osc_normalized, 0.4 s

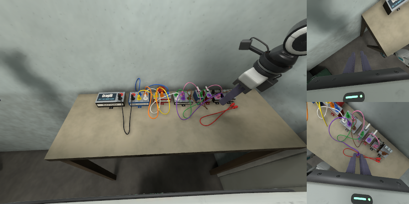R 433 -305 995, 18 10 -98, 51 -86 0, 14. L 424 548 1049, 15 -7 -99, -43 -90 0, 21. Base. Head -2 50. Camera 147 -3 1336, 65 -3 -76, -4 -100 0

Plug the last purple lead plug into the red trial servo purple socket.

[0.211, -0.035, -0.037, 0.244, -0.285, 0.497, 1.00, 0.000, 0.000, 0.000, 0.000, 0.000, 0.000, 0.67, 0.000, 0.000, 0.000, 0.000, 0.000]
